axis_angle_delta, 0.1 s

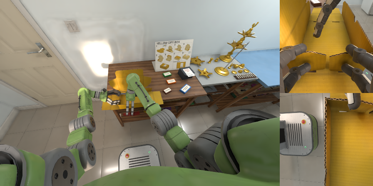R 469 30 845, -16 22 -96, 99 0 -17, 126, tips 19 -98 131, 18 97 132, -18 99 131, -18 -98 132. L 549 113 838, -4 -91 -40, -100 5 -1, 63, tips 19 39 147, 18 -40 146, -18 -35 146, -18 35 146. Base. Head -8 55. Camera 102 -10 1519, 57 -8 -82, -14 -99 0

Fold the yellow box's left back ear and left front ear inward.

right position: 0.1 0.0 0.0; rotation: -0.44 0.89 0.12 0.1; thumb: 0.0 -0.2 -0.3; index: 0.0 0.5 -0.4; middle: 0.0 0.3 -0.3; ring: 0.0 -0.4 -0.3
left position: -0.2 0.0 -0.8; rotation: 0.26 0.95 0.16 1.3; gripper: 6.1; thumb: -0.1 -0.1 0.0; index: 0.0 0.2 0.0; middle: 0.0 -0.3 0.1; ring: 0.0 0.3 0.1
base: 0.0 0.0 0.0
